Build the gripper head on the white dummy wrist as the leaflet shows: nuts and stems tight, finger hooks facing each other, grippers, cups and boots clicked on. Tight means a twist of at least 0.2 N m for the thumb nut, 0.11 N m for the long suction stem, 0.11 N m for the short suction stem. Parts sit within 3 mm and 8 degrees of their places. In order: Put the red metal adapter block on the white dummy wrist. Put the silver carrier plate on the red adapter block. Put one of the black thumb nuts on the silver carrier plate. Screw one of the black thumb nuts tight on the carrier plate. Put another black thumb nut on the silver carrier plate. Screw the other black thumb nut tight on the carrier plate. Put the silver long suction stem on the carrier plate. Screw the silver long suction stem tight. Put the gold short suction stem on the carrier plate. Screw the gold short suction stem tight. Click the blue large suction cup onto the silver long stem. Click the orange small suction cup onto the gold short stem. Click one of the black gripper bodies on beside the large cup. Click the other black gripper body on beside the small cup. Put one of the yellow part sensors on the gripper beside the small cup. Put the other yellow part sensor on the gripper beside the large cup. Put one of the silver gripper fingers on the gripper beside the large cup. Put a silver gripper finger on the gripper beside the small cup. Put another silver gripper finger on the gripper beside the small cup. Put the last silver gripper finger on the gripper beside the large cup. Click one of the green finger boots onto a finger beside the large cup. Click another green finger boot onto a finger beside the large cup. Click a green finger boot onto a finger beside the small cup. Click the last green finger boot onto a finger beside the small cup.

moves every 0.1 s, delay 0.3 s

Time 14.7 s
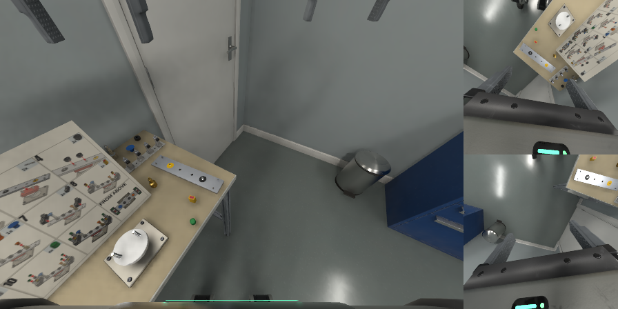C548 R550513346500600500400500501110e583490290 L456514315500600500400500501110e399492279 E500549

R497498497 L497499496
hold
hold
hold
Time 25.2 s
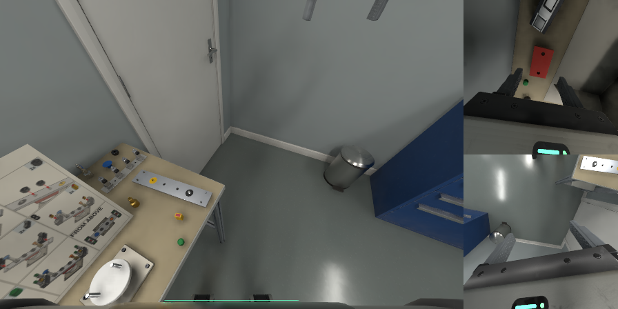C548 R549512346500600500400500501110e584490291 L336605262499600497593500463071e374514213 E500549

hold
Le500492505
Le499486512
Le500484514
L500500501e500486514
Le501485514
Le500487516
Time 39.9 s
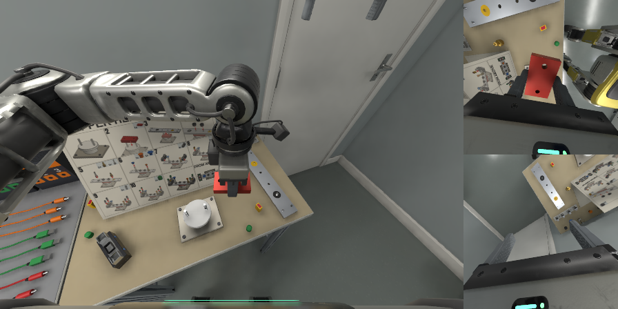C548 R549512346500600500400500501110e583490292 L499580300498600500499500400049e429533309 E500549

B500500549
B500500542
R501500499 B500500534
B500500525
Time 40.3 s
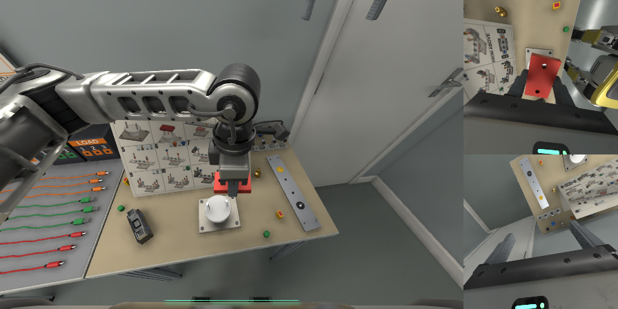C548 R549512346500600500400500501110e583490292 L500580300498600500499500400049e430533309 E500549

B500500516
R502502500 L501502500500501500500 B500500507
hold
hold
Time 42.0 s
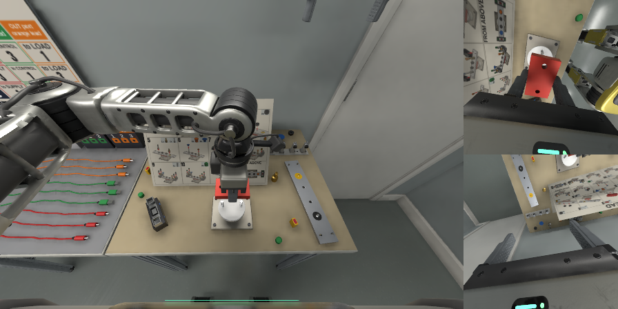C548 R549513346500600500400500501110e584490291 L500590301498600500499500400049e429538309 E500549

L500503500
hold
hold
hold
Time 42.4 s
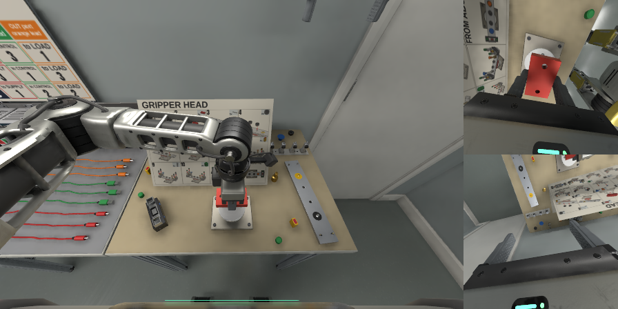C548 R549513346500600500400500501110e584490291 L499601301498600500501500400049e428544308 E500549

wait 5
L500500500
L500501500
L500502500
hold
hold
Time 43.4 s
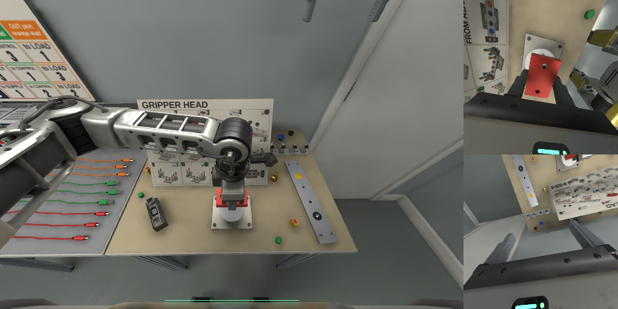C548 R549513346500600500400500501110e584490291 L499601301498600500501500400049e428544308 E500549

hold
L500504500
L500509500500501500500
L500510500
L500508500
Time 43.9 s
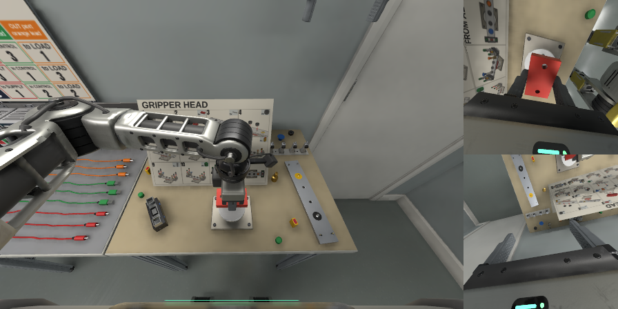C548 R549513346500600500400500501110e584490291 L499601301498600500501500400049e428544308 E500549

L500505500
L500503500
L500503500
L500502500
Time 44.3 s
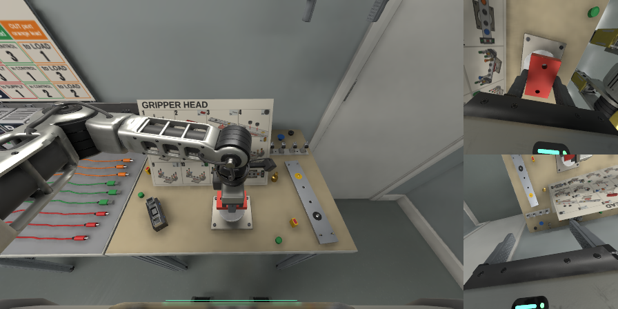C548 R549513346500600500400500501110e584490291 L499605301498600500500500400049e428546307 E500549

L500501500
hold
L500500500
hold
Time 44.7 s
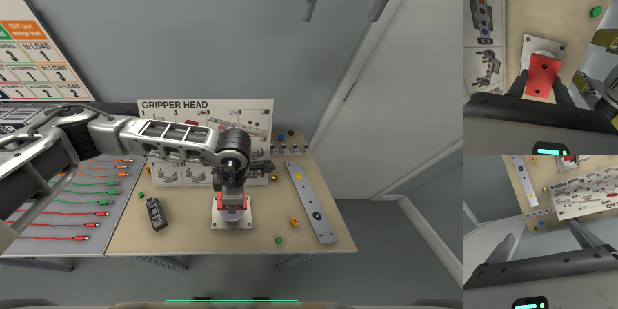C548 R549513346500600500400500501110e584490291 L499607301498600500500500400049e428547307 E500549

L500501500
L500506500
L500512500
L500516499
L500515500
L500511500
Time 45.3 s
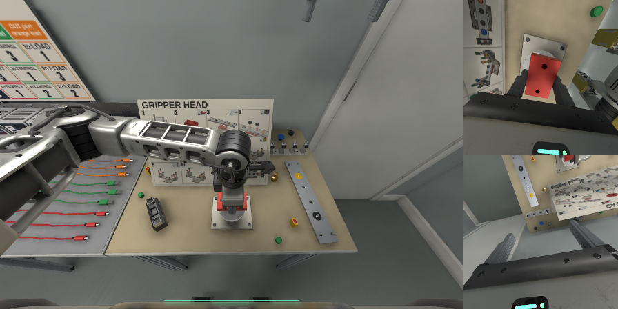C548 R549513346500600500400500501110e584490291 L499608301498600500500500400049e428547307 E500549

L500507500
L500503500
L500501500
L500501500500500500500
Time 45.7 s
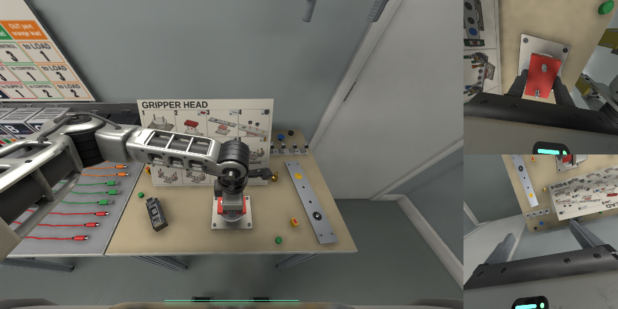C548 R549513346500600500400500501110e584490291 L499614301498600500500500400049e429551306 E500549

hold
L500502500500500500514
L500501500500500500510
hold
hold
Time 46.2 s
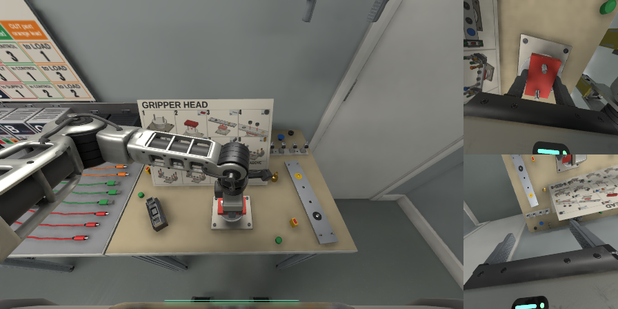C548 R549513346500600500400500501110e584490291 L499615301498600500500500400049e429551306 E500549

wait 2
R502513495e512501494 L500489500
R505530490500499500500e524502488 L499478500
R508543486e530507485 L496471501
R508549484500499500500e530514488 L491469502
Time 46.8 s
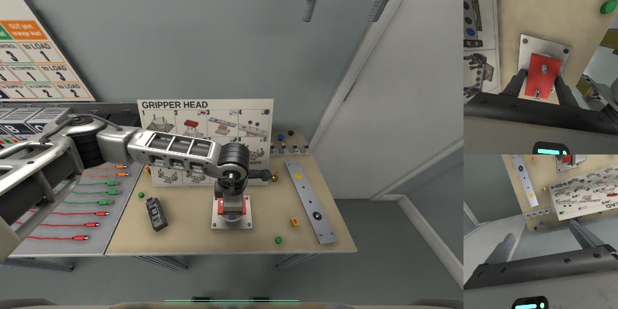C548 R549513346500600500400500501110e584490291 L499615301498600500500500400059e429551306 E500549

R507551484500498500500e529519490 L479466505
R507551484500498501468e526521491 L468464508
R507551484500498501500e523521491 L462466510
R508552484500498500500 L459468511500500499500
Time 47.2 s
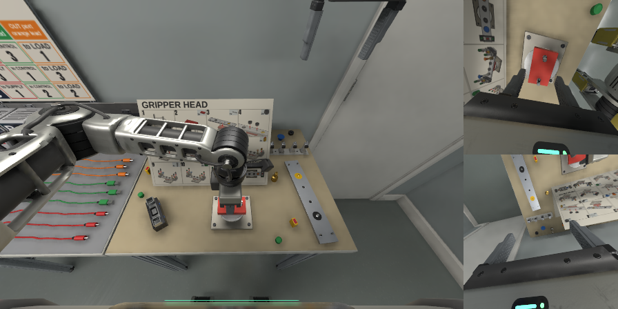C548 R552530340500600500400500500110e595493286 L497604301498600500500500400059e426545307 E500549

R508551484499498500500 L458469511
R507551484499498500500 L458470510
R508551484500498500500 L458470510
R508551484500498500500e513518492 L459469511
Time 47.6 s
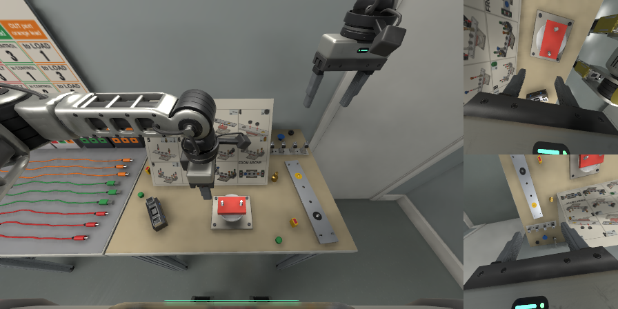C548 R555552333500600501400500496078e606502282 L482588306499600501500500400059e410536303 E500549

R508551484500498500500e510517494 L460470510
R508551484500498500500e509518494 L462472510
R508552484 L470478508
R507551484500498500500 L479484506500500500500
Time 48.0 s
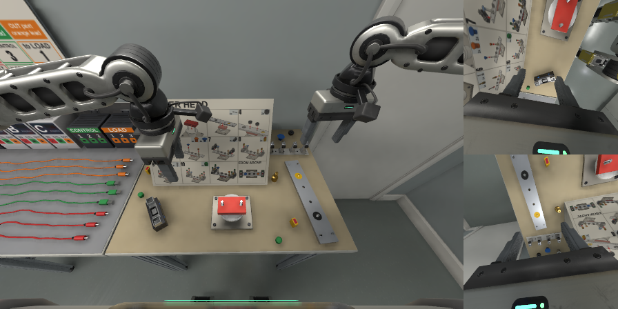C548 R558575326500600500400500494078e612512279 L464575310500600500500500400059e394529293 E500549

R508549484 L489492503
R507546485 L496498501
R506537488500499500500
R504527492e500508501
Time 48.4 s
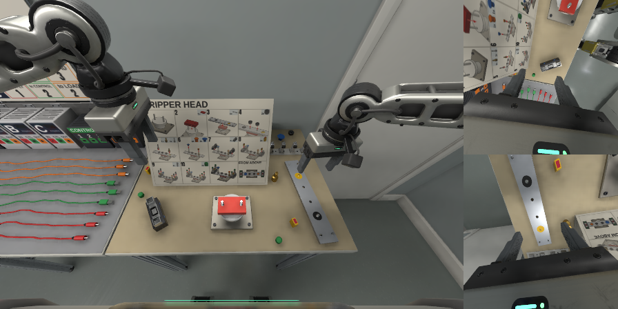C548 R562597319500600500400500491078e615520277 L450565314500600500500500400059e386526284 E500549

R502514496e500502501
hold
hold
hold
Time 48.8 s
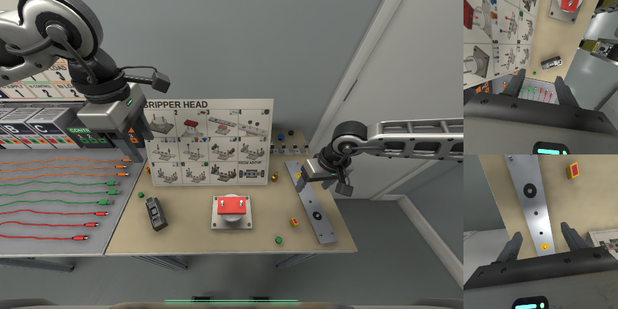C548 R564614314500600500401500489078e616527276 L449564314500600500500500400059e386526284 E500549

hold
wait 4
R500502500
R500503500
hold
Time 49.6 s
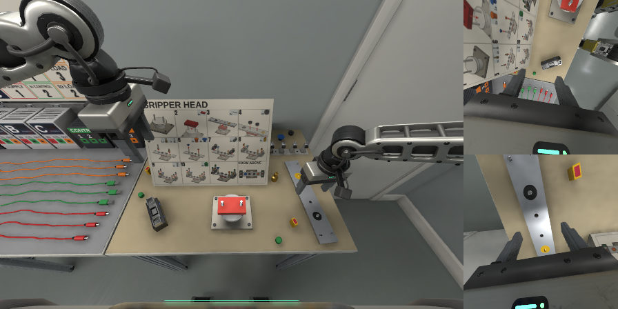C548 R564615314500600500401500489078e616527277 L449565314500600500500500400059e386526284 E500549

hold
R503511501
R505522502
R504524501
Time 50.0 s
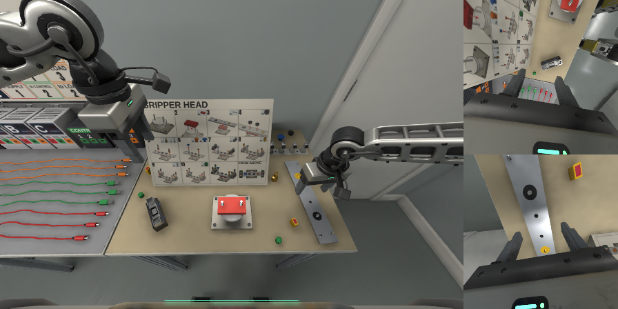C548 R564616314500600500401500489078e616527277 L449565314500600500500500400059e386526284 E500549

R502519500501500500500e500513500
R500511500e501512498 Le500498500
hold
hold
